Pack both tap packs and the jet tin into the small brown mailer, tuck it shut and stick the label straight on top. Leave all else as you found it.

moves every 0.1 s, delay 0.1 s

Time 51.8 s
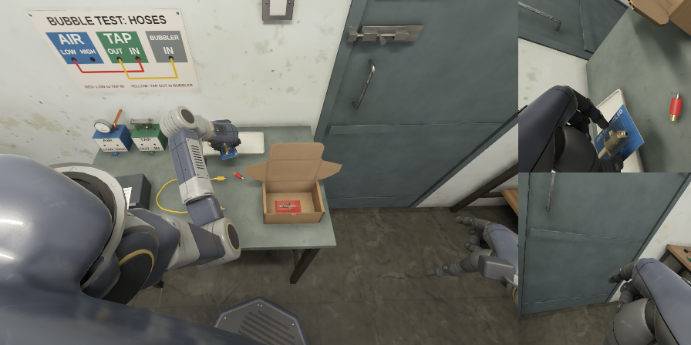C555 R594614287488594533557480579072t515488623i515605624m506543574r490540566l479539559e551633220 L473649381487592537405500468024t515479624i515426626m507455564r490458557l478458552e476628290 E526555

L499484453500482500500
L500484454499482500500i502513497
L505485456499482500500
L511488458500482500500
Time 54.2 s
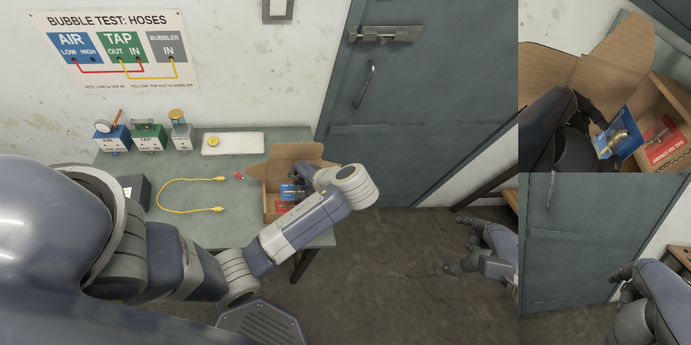C555 R594614288488594533557480579072t515488623i515605624m506543574r490540566l479539559e551633220 L528643337460592499502500400021t514478624i515429625m507455564r490457557l478458552e486627275 E526555

Lt500494499i500507499
hold
hold
hold
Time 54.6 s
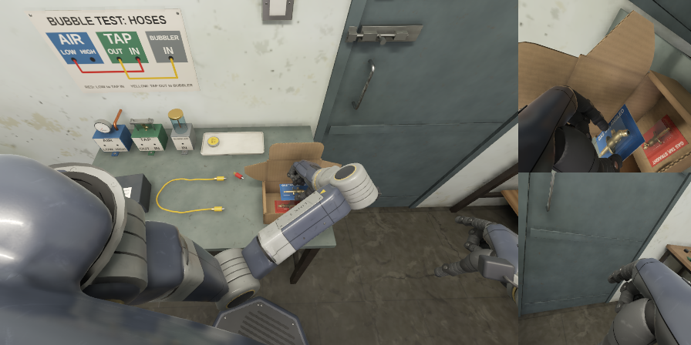C555 R594614288488594533557480579072t515488623i515605624m506543574r490540566l479539559e551633220 L528644337460592499502500400020t515477624i515430626m507456566r490458558l479459553e486628275 E526555

hold
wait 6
L499503500
L497521503e494502495
L496540507
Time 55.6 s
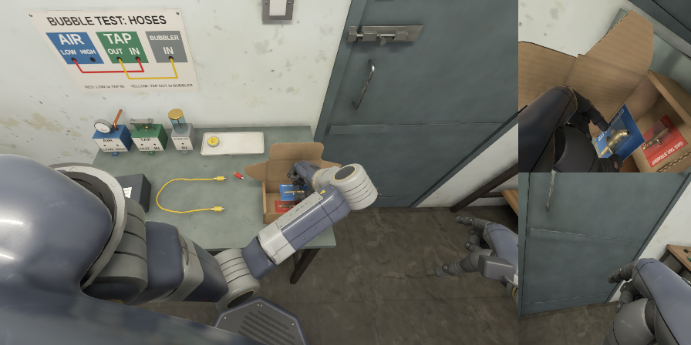C555 R594614288488594533557479579072t515488623i515605624m506543574r490540566l479539559e551633220 L528646338461592499501500400020t515478624i515430626m507456566r490458558l479459553e486628275 E526555

L496543506t500493499i502507499
L496536505501499499500t500491498i502508498
L497527502t500490498i502510498m500499499r500499499l500499499
L499519500t500492499i501508499
